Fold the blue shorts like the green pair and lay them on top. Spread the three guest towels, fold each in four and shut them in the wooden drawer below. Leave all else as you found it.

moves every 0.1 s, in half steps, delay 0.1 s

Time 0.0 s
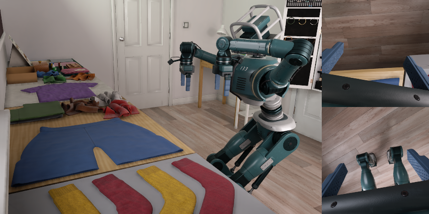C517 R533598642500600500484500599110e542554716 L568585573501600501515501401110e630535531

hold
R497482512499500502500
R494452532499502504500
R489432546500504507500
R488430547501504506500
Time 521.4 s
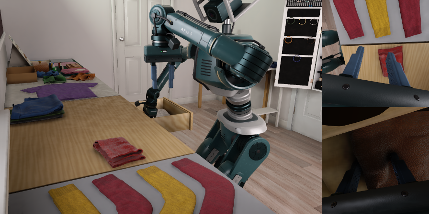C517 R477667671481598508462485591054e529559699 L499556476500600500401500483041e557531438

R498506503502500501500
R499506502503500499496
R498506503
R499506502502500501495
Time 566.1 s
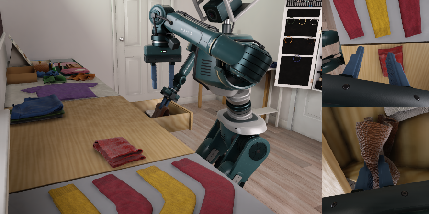C517 R498641676449583479576555533011e568533701 L499556477500600500401500483041e557531438

R496476502508500481500
R496474502508500481500
R496472502508500481500
R497470501508500481500
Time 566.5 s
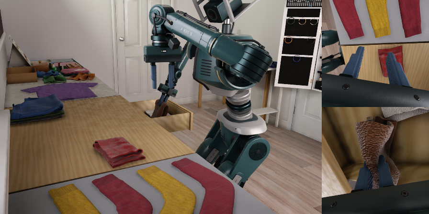C517 R498635677461591483583542536011e557522700 L499556477500600500401500483041e557531438

R497470501508500481500
R497468501508498481500e454450475
R496468502507498483500
R496466502507496486500
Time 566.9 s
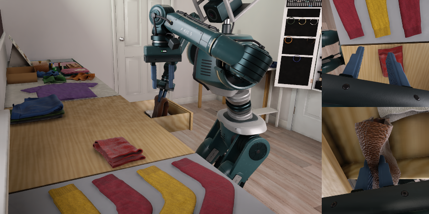C517 R497628677475596489588528539011e547511695 L499556477500600500401500483041e557531438

R497460505506494487500
R497454508505494489500
R496450509504494491500
R495448511504492491500
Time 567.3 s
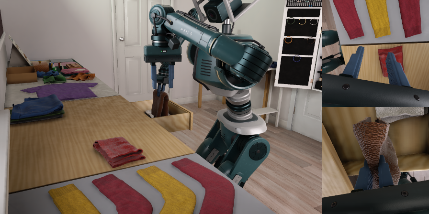C517 R496619678484598492588518543011e548504692 L499556477500600500401500483041e557531438

R494448513505492489500
R496448514507492490500
R497452515507492490500
R497456515504492491500
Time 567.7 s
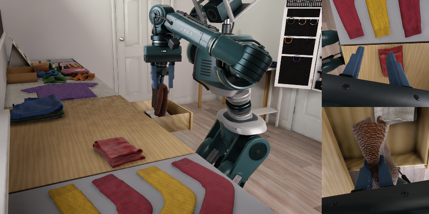C517 R495608681491600495586510549011e553500689 L499556477500600500401500483041e557531438

R496464517504494491500
R496470517507492490500
R497480515506486492500
R497488515503480495500
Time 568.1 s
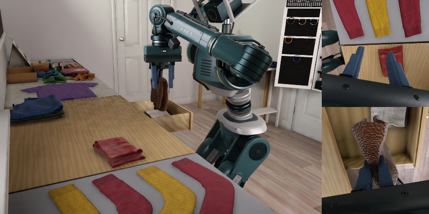C517 R495600684498600499583502555011e555499688 L499556477500600500401500483041e557531438

R499492516502474497500
R501494517501470498500
R502494518500468500500
R503494521500466500500
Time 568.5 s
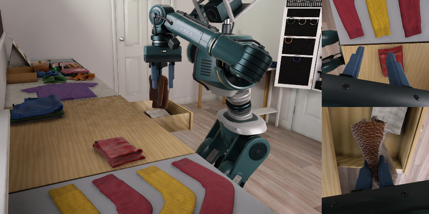C517 R495598688500600500571500571011e556500689 L499556477500600500401500483041e557531438

R505494522500466500500
R506494520498466499500
R507496522498466499500
R509496523501468498500
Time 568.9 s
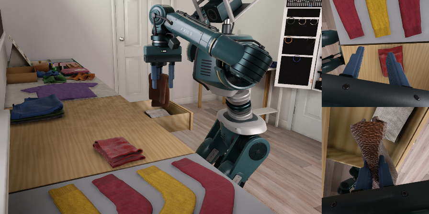C517 R495597693500600499550501586011e559502690 L499556477500600500401500483041e557531438

R508496524501466498500
R509496523500466500500
R510496521500466500500
R512496522500468500500
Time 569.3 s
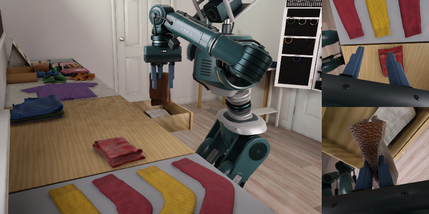C517 R497596698500600500527500596011e562504691 L499556477500600500401500483041e557531438

R513496520500468500500
R513496520500466500500
R514498519500466500500
R513498516498468499500
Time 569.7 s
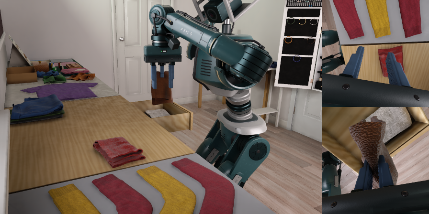C517 R500596702500600500502500600011e566506691 L499556477500600500401500483041e557531438

R513498516498466499500
R513498513500468500500
R509498508501482498500
R503500502501494498500
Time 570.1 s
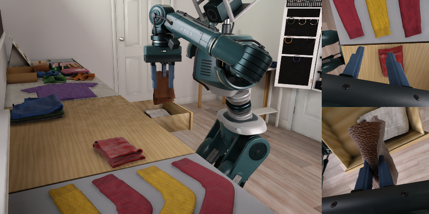C517 R503595706500600499479501598011e569507692 L499556477500600500401500483041e557531438

hold
hold
hold
hold
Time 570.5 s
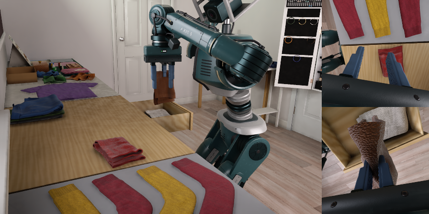C517 R503595706501600500478500598011e569507692 L499556477500600500401500483041e557531438

hold
R506498502499486502500
R513498506499470502500
R517498507498466499500
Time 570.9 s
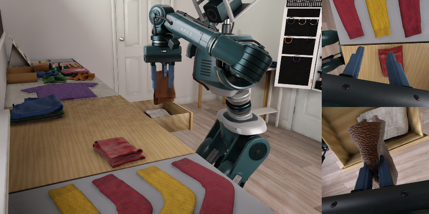C517 R504595706500600499471500596011e570508691 L499556477500600500401500483041e557531438

R518500505498468496500
R519500503497468493500
R521500502497466493500
R523500501496468492500
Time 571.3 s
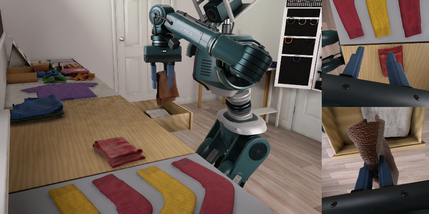C517 R508595707503600498448503585011e573509691 L499556477500600500401500483041e557531438

R525500502496468492500
R528500502496468492500
R528500502497468493500
R528500502496466495500
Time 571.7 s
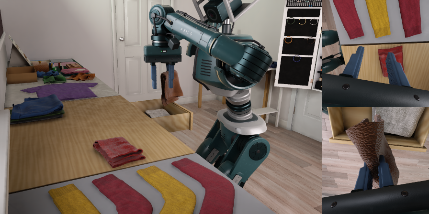C517 R514595707509600497429509570011e575509691 L499556477500600500401500483041e557531438

R529500500494468494500
R529502500496468492500e506494494
R529502500496468492500
R529500500496466492500
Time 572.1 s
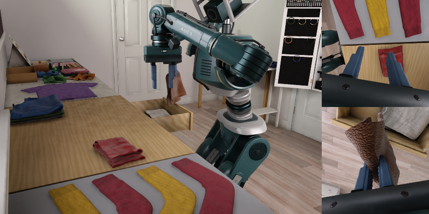C517 R520596708514599497415514550011e577509690 L499556477500600500401500483041e557531438

R529500500496466492500
R529502500496468492500
R527502499497468493500
R527500499496468495500
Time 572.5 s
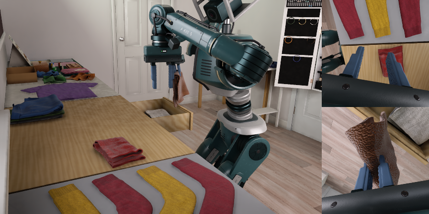C517 R526596708520598498406520527011e580508689 L499556477500600500401500483041e557531438

R526500500494468494500
R523502498496468492500
R521502497496468492500
R521502497496468492500
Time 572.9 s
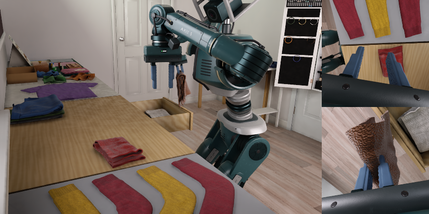C517 R532596708525597501403525502011e582508687 L499556477500600500401500483041e557531438

R519504496497470493500
R516506494499476494500
R515508491501482496500
R517514489502486494500
